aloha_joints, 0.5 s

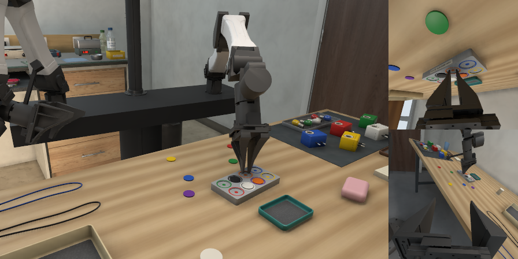R joints -42 21 145 43 17 43, 293 -280 915, 54 80 -26, 84 -48 26, 75. L joints 26 59 53 33 90 1, 596 40 828, 50 -24 -83, 42 91 0, 12. Camera 1075 -390 1168, -80 48 -36, 50 87 4
[0.452, 1.037, 0.930, 0.584, 1.576, 0.015, 0.16, -0.742, 0.372, 2.527, 0.759, 0.299, 0.758, 1.00]

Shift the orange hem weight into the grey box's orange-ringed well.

[0.453, 0.996, 0.999, 0.582, 1.578, 0.014, 0.16, -0.742, 0.372, 2.527, 0.759, 0.299, 0.758, 1.00]
